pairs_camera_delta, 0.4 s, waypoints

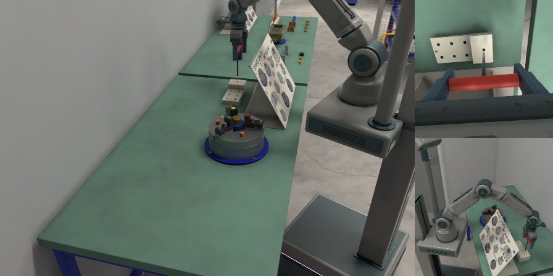R 142 -395 1770, 3 83 55, 27 -54 80, 95. Base. Camera 1679, -4 -84 -55

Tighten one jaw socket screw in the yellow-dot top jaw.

position x=+0 y=-7 z=-5 rotation rx=-0.1 ry=+0.0 rz=-0.1 grip=-10 | base forward=+0 left=+0 turn_left=+0.0
